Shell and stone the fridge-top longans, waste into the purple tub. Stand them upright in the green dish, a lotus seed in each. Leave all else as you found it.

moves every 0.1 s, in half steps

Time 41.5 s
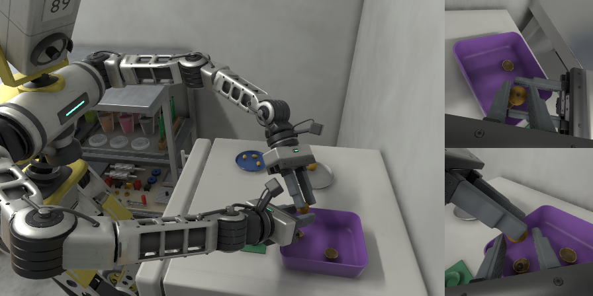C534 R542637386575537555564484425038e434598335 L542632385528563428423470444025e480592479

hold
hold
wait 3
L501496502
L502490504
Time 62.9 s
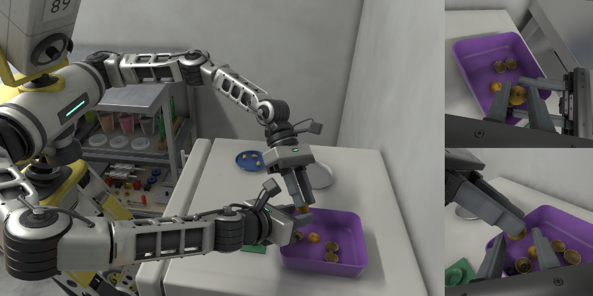C534 R541637385574537555564484425038e434597334 L542631385527563427423469444025e480590480

hold
R500500500
hold
R500500500500500500483
hold
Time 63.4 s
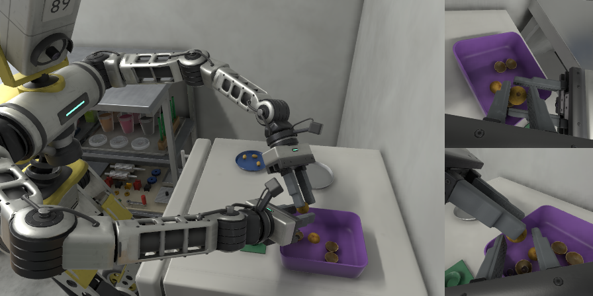C534 R542637386575537555564484425025e434597334 L542631385527563427423469444025e480590480

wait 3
R500500500500500500496
hold
hold
L501498502
L502492504
L504482507
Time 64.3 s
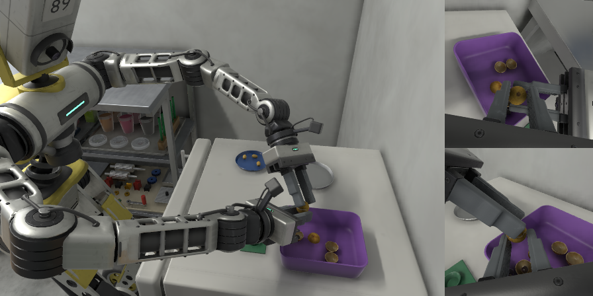C534 R541637386575537555564484425024e434597335 L542631385527563427423469444025e480590480

L504478507500498500500
L517482502495490496500
L528496493489482492500
L538514486485474490500
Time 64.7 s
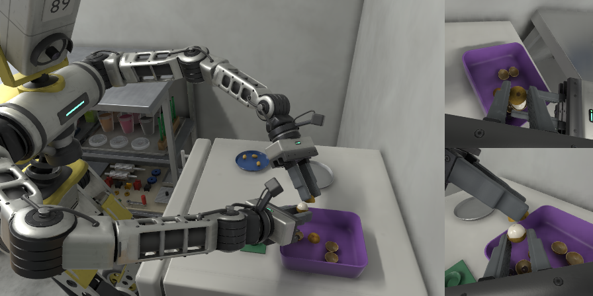C534 R541637386575537555564484425024e434597334 L546627386534559427426469440025e480588481

L540526482484470488500
L537524484486474487500
L529516486488480491500
L517508493493488495500
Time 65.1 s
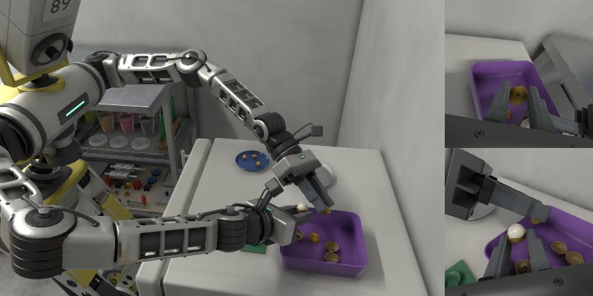C534 R541637386575537555564484425024e434597334 L553632382552548430436468431025e479589475

hold
hold
hold
L500500500500500500506
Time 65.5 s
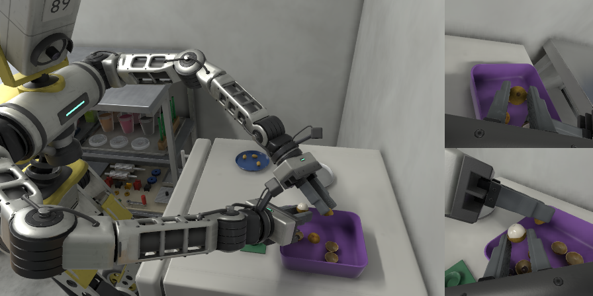C534 R541637386575537555564484425024e434597334 L554632382554547430437468430025e479589474

hold
hold
hold
hold
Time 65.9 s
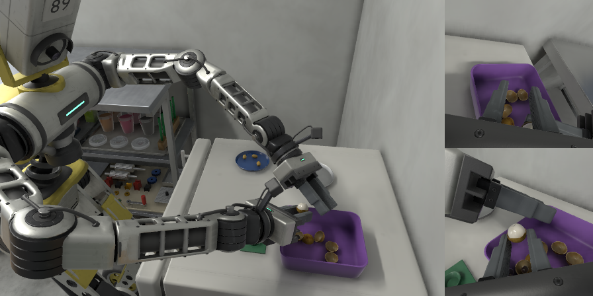C534 R541637386575537555564484425024e434597334 L554632382554547430437468430031e479589474

hold
L487494505506510503500
L472484511512520509500
L461478517516528512500
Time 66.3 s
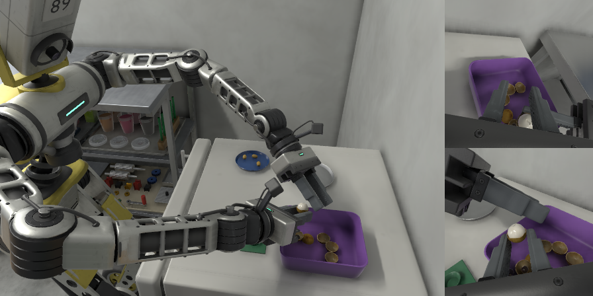C534 R541637386575537555564484425024e434597334 L550630384545553428432469434031e480589477

L457480517516530512500
L460492511513526511500
L468506504509520509500
L480518497506512506500
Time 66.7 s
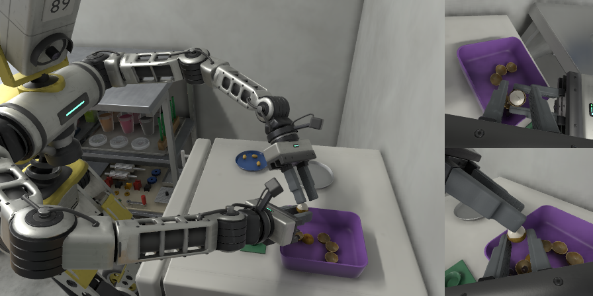C534 R541637386575537555564484425024e434597334 L542629386528562427423469444031e481589481

L493522495
L497516495
hold
L500500500
hold
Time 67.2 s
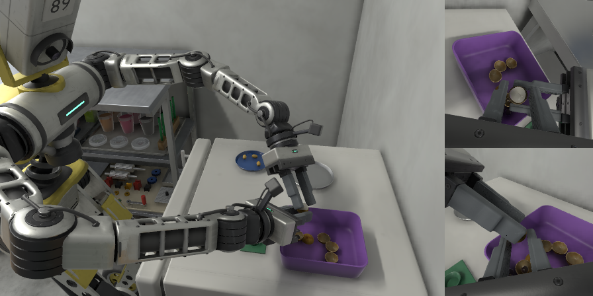C534 R541637386575537555564484425024e434597334 L542632385527563427423469445031e481591480

L500500500500500500497
hold
L500500500500500500497
hold
L500500500500500500497
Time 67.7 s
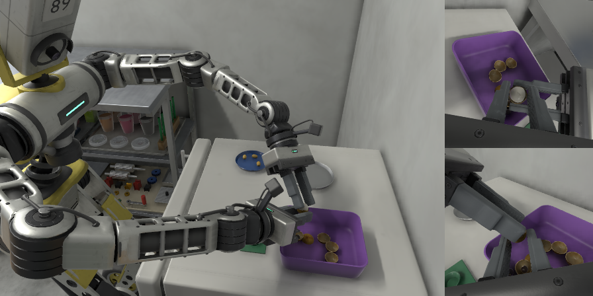C534 R542637386575537555564484425024e434597334 L542632385527563427423469445026e481591480

hold
L499500498500500500497
hold
L500500500500500500497
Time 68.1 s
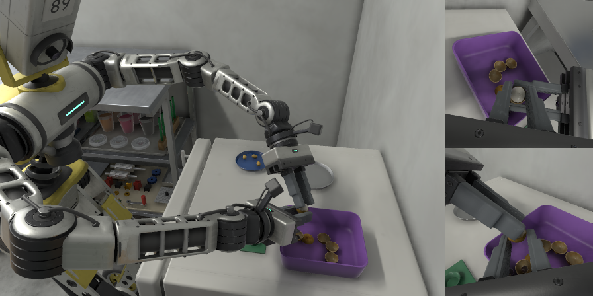C534 R541637386575537555564484425024e434597334 L542632385527563427423469445021e481591480

hold
hold
R500500500 L500498500
hold
L501496502
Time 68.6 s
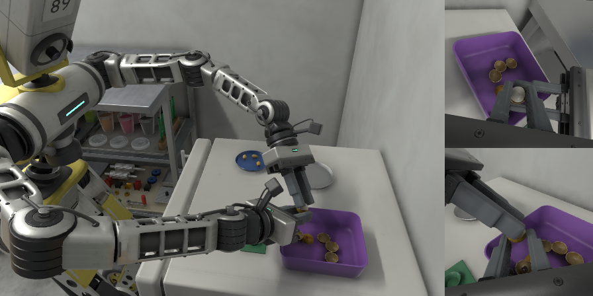C534 R541637386575537555564484425024e434597334 L542632385527563427423469445020e481591480

L501494502
L503486505
L504478507
L505474509500500500497
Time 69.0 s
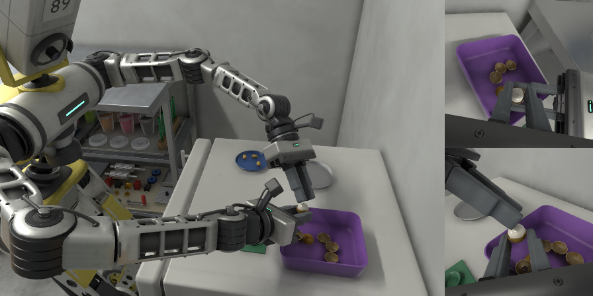C534 R541637386575537555564484425024e434597334 L542628386527563427423469445017e481589481

L505474509
L503484505
hold
hold
L498508496500500500516
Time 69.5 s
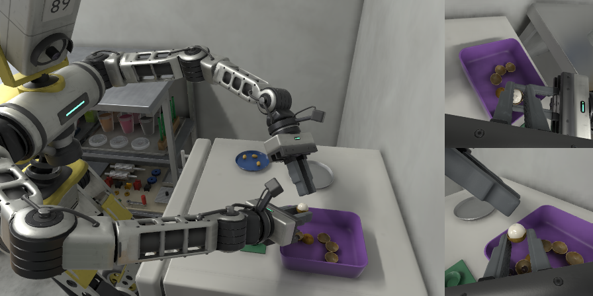C534 R541637386575537555564484425024e434597334 L543625387527563427423469445015e481588482

L499516494
L498524492
L497526490
L497524490
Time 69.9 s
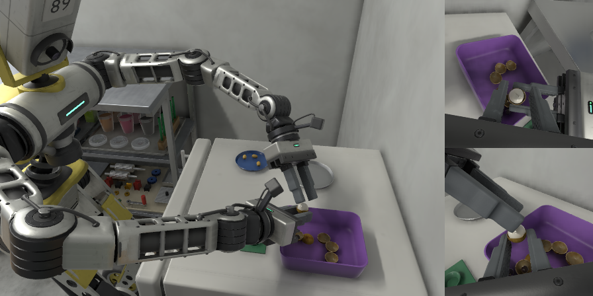C534 R541637386575537555564484425024e434597334 L542630386527563427423469445031e481590480

L499518494
hold
L500502500
hold
hold
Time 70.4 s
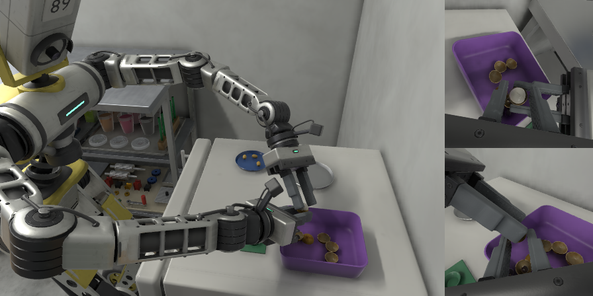C534 R541637386575537555564484425024e434597334 L542632385527563427423469445031e481592480

hold
L500498500
hold
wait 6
L502500499500500500497
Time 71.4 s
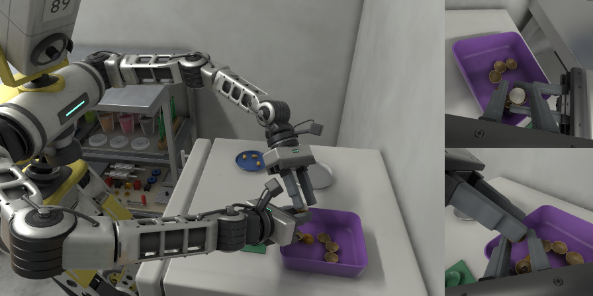C534 R541637386575537555564484425024e434597334 L542632385527563427423469445030e481591480

hold
L499500498500500500497
hold
L500500500500498500497
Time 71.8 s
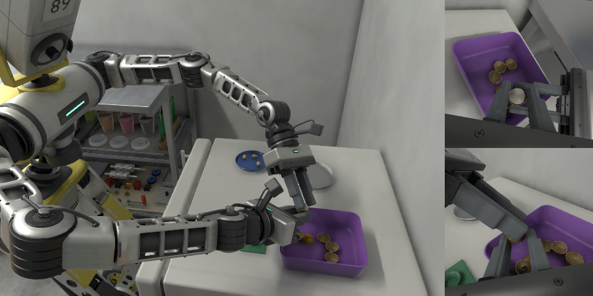C534 R541637386575537555564484425024e434597334 L542632385527563427423469444022e480591479

hold
L500500500500500500497
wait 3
L500500500
L501498502
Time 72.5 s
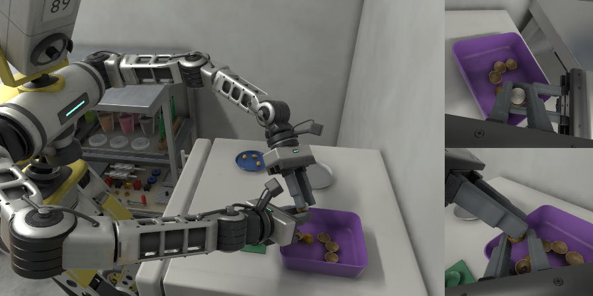C534 R541637386575537555564484425024e434597334 L542632384527563427423469444021e480591479

L501496502
L501494502
L501486506
L502478508
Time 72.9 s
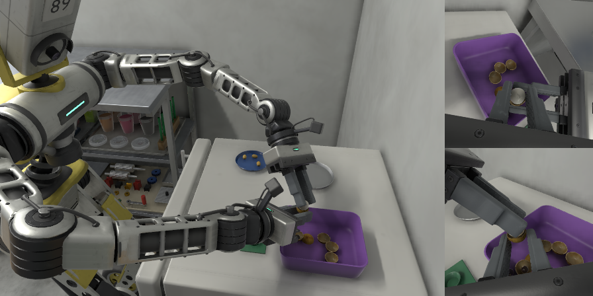C534 R542637386575537555564484425024e434597334 L542630385527563427423469444021e481590480

L505474509
L504474507
L503482505
hold
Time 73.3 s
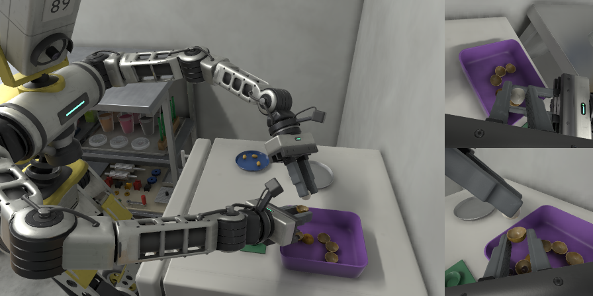C534 R541637386575537555564484425024e434597334 L543625387528563427423469444021e480588481

hold
R500500500500500500514 L500502500
hold
hold
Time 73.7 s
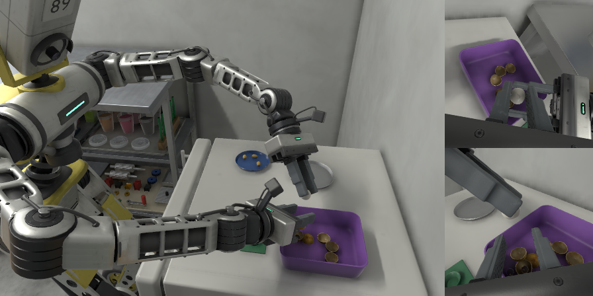C534 R541637386575537555564484425038e434597334 L543625387527563427423469444021e480588481

hold
hold
hold
R496498500
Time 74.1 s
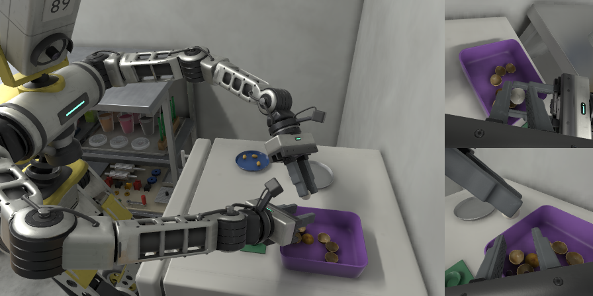C534 R541637386575537555564484425038e434597334 L543625387527563427423469444021e480588481

R475490496500502500500
R451480490501504502500 L500500500499498503500
R430472484501506502500 L497502495495492512500
R415468483501508502500 L495506491488486525500
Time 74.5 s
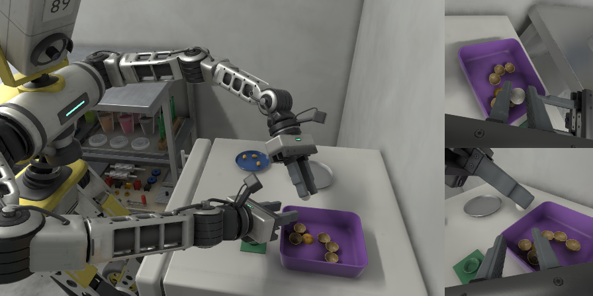C534 R530633383576538553561484422038e427591328 L543626386526562426427463442021e480588481

R409466480502508504500 L493510488483480535500
R410464477502510504500 L494510485479476541500
R410466470502510504500 L493512483477472545500
R416470464502512504500 L496512484478474544500
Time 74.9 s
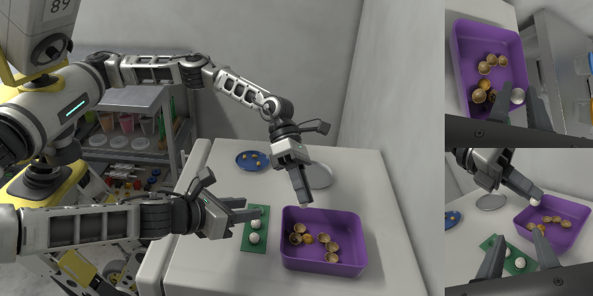C534 R510625377579538547555487418038e410578321 L541628383522558421455435439021e480592479

R443480472502510504500 L496506489485482531500
R470490482 L498504492492490518500
R483494489499502503500 L500502496494494510500
R484494488499504503500 L498504496496494509500
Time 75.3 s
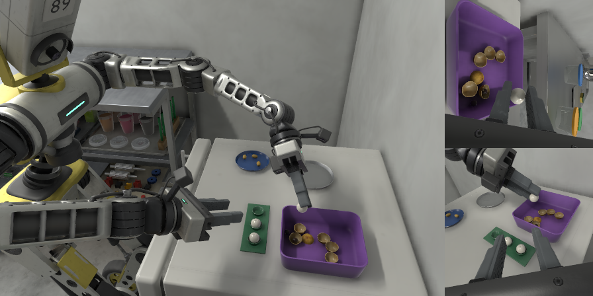C534 R503623374581539544552488415038e401572319 L541629381520555419469425441021e480594478

R484494488 L499502498496494509500
R484494488500504500500e477504492 L499502498496494509500
R484494488500504500500e474510489 L498504496496494509500
R483494489501504502500e474512489 L498504496496494509500
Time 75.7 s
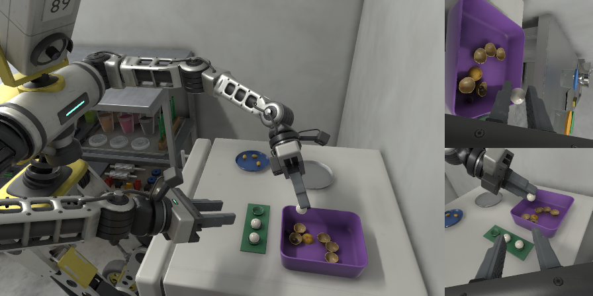C534 R499621371582540542549489414038e396572318 L541630381520554418477422442021e480595478

R483494486e475512491 L498502496496496509500
R481494483500504500500e469516490 L500502496495494512500
R478496469501508502500e462524489 L499504494492490518500
R477496458502512504500e454532487 L498504492487486523500
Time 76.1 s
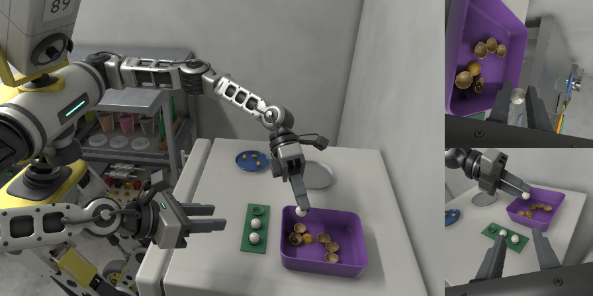C534 R495620366583540538545490411038e389576315 L540630380519552417490417445021e480596477

R477498453502512504500e449536487 L497504490486484524500
R486502450502512504500e463536491 L497508490485482531500
R503510443503514505500e480532493 L497510486481476540500
R511510453500512504500e493524495 L498510483478474544500
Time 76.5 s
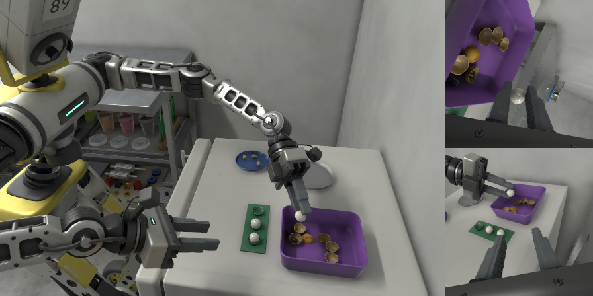C534 R494621355585542530537493407038e381583313 L540632377520546414520412457021e480598477

R506506478e499510498 L495512482477472545500
L496512484478472547500
L497510486478472547500
R500500500 L497510486477474545500
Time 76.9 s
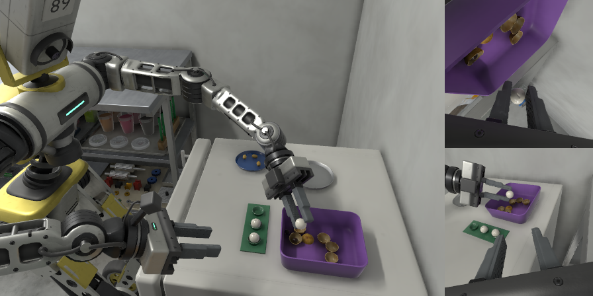C534 R494622353585543529535493407038e381584313 L539634373523538411556420480021e480602477

L497512486478474544500
L498510488482476537500
L498508488485482531500
L498506492491488521500
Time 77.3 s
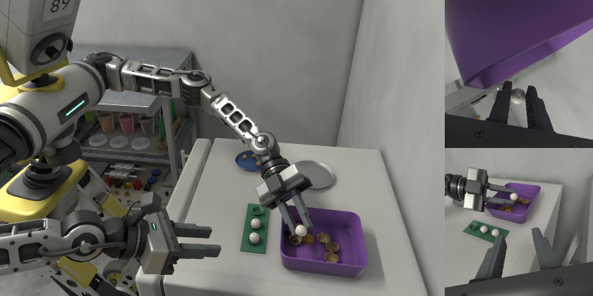C534 R494622353585543529535493407038e381584313 L538636371528534410577436500021e480604476

L499502498496496509500
L498498501498500501500
L501500502
L500500500500500500496
hold
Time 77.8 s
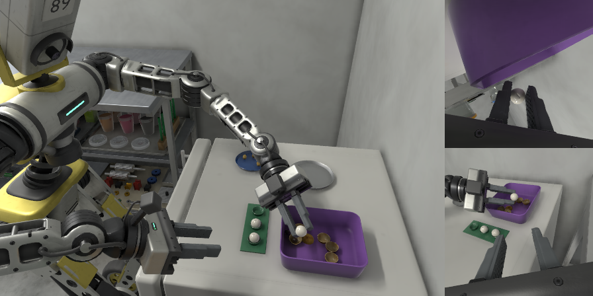C534 R494622353585543529535493407038e381584313 L538637371528533410578438501021e480604476

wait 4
L499500498500500500505
hold
hold
hold
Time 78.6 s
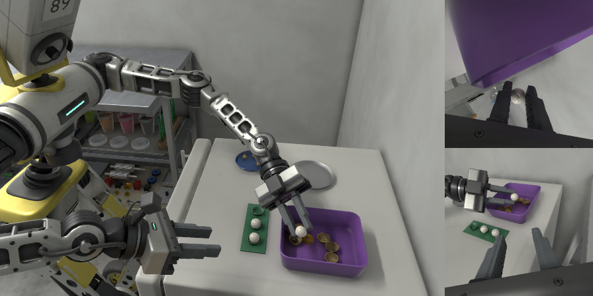C534 R494622353585543529535493407038e381584313 L538637371528533410578438501020e480604476

hold
hold
hold
hold
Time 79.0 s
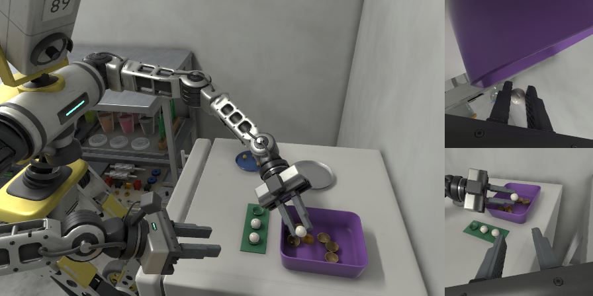C534 R494622353585543529536493407038e381584313 L538637371528533410578438501020e480604476

hold
L501500502501502497508
L495494507508508489500
L489488513515516478500
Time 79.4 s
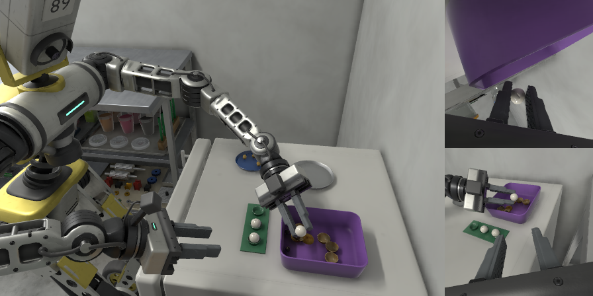C534 R494622353585543529536493407038e381584313 L538636371527534410576435498021e480604477

L485482518521526468500
L483482523524530464500
L480484525526532460500
L480488527526532460500
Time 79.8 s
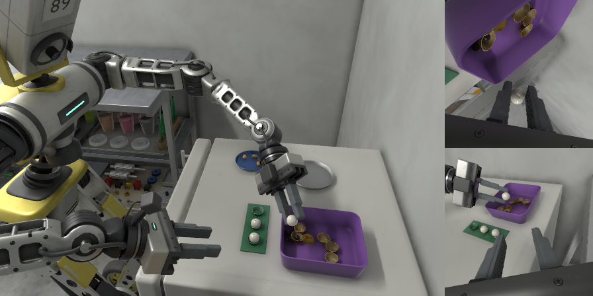C534 R494622353585543529536493407038e381584313 L534633376519544412554420472021e481597481

L480492525526534460500
L482496526526534460500
L482502526528532459500
L480504527528532459500
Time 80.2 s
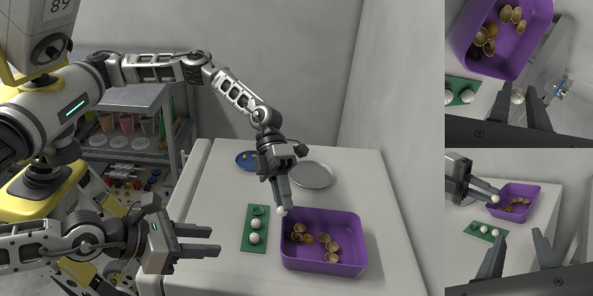C534 R494622353585543529536493407038e381584313 L530632381513556418518418446021e481591484

L483504528526532460500
L483506528526532460500
L483506528526534460500
L485506527526534460500
